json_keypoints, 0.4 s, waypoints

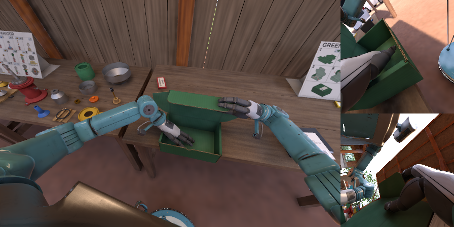R 510 -37 989, -2 99 -16, -49 13 86, 66, tips 15 8 125, 21 92 125, 4 87 125. L 424 128 779, -9 7 -99, -22 97 9, 30, tips 56 -104 74, 27 -144 97, 4 -154 101. Base. Head 20 50. Camera 148 26 1334, 61 22 -76, 34 -94 0
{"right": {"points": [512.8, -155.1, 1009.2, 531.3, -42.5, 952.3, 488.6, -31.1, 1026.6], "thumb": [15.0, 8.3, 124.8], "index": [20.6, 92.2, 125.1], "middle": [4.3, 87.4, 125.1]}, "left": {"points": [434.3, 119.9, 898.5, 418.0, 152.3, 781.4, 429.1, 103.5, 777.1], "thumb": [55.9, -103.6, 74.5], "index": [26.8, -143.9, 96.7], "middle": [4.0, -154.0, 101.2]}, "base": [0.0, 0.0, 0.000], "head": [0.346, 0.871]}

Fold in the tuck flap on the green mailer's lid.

{"right": {"points": [516.2, -153.8, 964.3, 530.4, -42.0, 904.3, 495.6, -29.2, 983.0], "thumb": [10.0, 3.3, 123.8], "index": [22.5, 81.8, 125.6], "middle": [4.4, 87.6, 125.1]}, "left": {"points": [436.2, 117.8, 884.7, 417.1, 151.6, 769.8, 425.0, 117.7, 763.9], "thumb": [55.9, -103.7, 74.4], "index": [26.6, -143.3, 96.6], "middle": [1.0, -128.9, 121.2]}, "base": [0.0, -0.1, 0.000]}
